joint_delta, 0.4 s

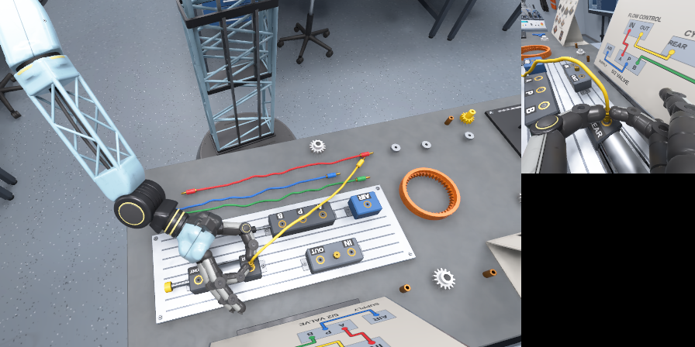R joints 72 89 43 89 38 32 -56, 739 -242 93, 66 64 -40, 71 -70 5, 5, tips 0 -16 159, 30 94 176, 0 12 161, -30 94 176. Torso joints 775. Base. Camera 906 -273 781, -48 18 -86, 37 93 -2

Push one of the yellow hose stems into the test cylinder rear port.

R498505494491497501500495t500519487i500501500m500470476r500500500 B500500500
